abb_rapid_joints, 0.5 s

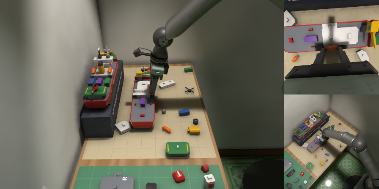R joints 5 46 2 86 -5 36 -1, 676 -48 90, 20 -4 -98, 1 -100 4, 41. Torso joints 514. Camera 660 850 649, 6 -83 -55, -100 -3 -6
MoveAbsJ [5.4,46.0,2.4,86.0,-5.3,36.3,-0.8], vmax, fine, tool0;
g_MoveTo 40.6;
Set_torso [514.5];

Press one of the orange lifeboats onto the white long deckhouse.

MoveAbsJ [5.5,46.7,2.5,86.1,-5.4,35.7,-1.0], vmax, fine, tool0;
g_MoveTo 32.8;
